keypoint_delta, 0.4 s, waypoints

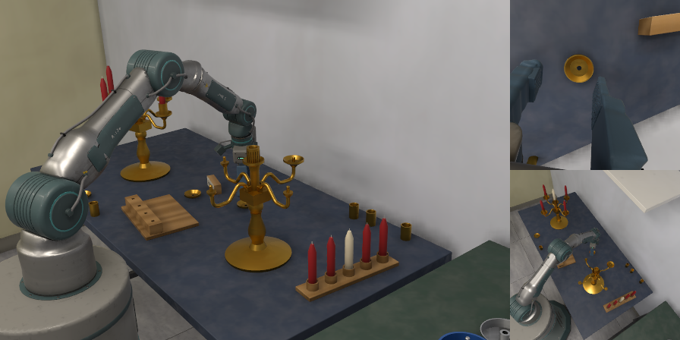R -64 765 1731, 2 98 18, 8 -18 98, 70. Base. Camera 841, -2 39 92, 100 5 0

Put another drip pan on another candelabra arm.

R498557506 B500500500
